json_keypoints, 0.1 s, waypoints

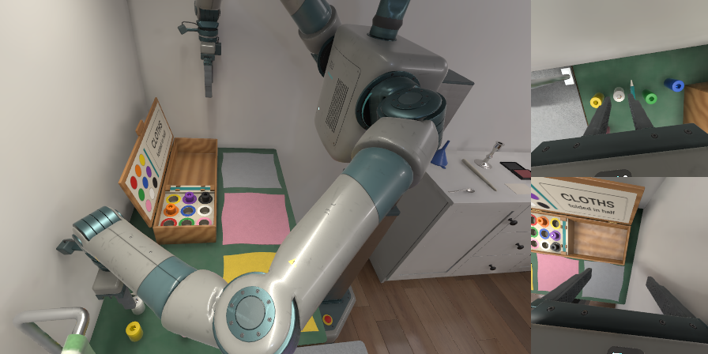R 471 -374 1128, 0 0 -100, 0 -100 0, 128. L 641 308 867, -1 -1 -100, 0 -100 1, 40. Camera 429 639 1546, -17 -74 -65, -98 13 12
{"right": {"points": [471.1, -373.6, 1247.7, 470.9, -299.8, 1127.6, 470.9, -447.8, 1127.9]}, "left": {"points": [642.3, 308.5, 987.5, 641.4, 277.8, 867.7, 641.4, 337.8, 867.3]}}

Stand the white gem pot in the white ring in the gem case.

{"right": {"points": [471.1, -374.8, 1247.4, 470.9, -300.9, 1127.3, 471.0, -448.9, 1127.4]}, "left": {"points": [641.5, 310.6, 946.7, 641.4, 280.6, 826.7, 641.3, 340.6, 826.7]}}
